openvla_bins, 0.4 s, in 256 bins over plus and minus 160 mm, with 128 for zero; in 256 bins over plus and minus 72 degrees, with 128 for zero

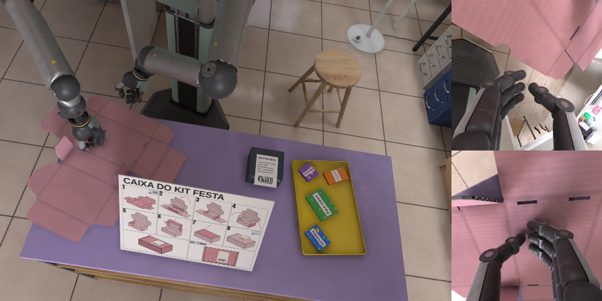R -473 -27 1147, -10 45 89, 40 -80 45, 3, tips 0 -11 145, 23 9 146, 0 9 146, -23 9 146. L -382 -213 1235, -56 36 74, -82 -14 -55, 4, tips 0 12 145, 23 -10 147, 0 -10 146, -23 -10 147. Base. Camera 1899, 10 -44 -89

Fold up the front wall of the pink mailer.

128 128 128 128 128 128 13 128 127 128 128 129 128 128 129 128 128 129 129 128 129 126 128 128 128 8 128 128 128 128 128 128 128 128 128 128 128 128 128 128 128
